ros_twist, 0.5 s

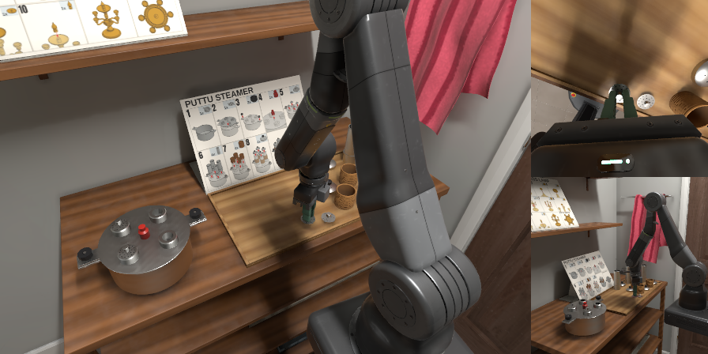R 430 -5 56, 0 0 -100, 60 -80 0, 12. Base. Camera -124 322 703, 73 -27 -63, -35 -94 -1

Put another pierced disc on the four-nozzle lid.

twist: {linear: {x: 0.038, y: 0.172, z: 0.113}, angular: {x: 0.00, y: 0.00, z: 0.00}}
gripper: {position: 0.007}
cmd_vel: {linear: {x: 0.000, y: 0.000}, angular: {z: 0.000}}
